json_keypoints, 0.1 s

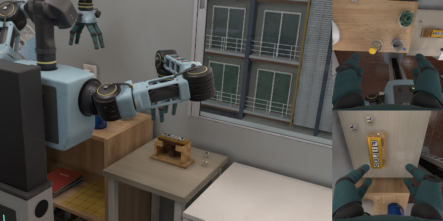R 432 -227 211, 0 1 -100, -100 2 0, 75, tips 18 -46 131, 19 46 131, -19 46 131, -19 -45 131. L 422 140 445, 0 0 -100, 0 -100 0, 112, tips 19 66 131, 19 -66 131, -19 -66 131, -19 66 131. Base. Camera -893 -943 753, 83 44 -33, 48 -88 4
{"right": {"points": [432.0, -228.3, 330.9, 479.8, -228.1, 211.0, 384.7, -226.2, 210.8], "thumb": [18.2, -45.9, 131.0], "index": [18.6, 45.5, 130.8], "middle": [-18.6, 45.8, 131.3], "ring": [-18.6, -45.4, 130.6]}, "left": {"points": [422.5, 140.0, 565.2, 422.3, 74.2, 445.2, 422.3, 205.9, 445.2], "thumb": [18.6, 66.1, 131.0], "index": [18.6, -66.1, 131.0], "middle": [-18.6, -66.1, 131.0], "ring": [-18.6, 66.1, 131.0]}, "base": [0.0, 0.0, 0.000]}

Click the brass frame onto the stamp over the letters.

{"done": true}
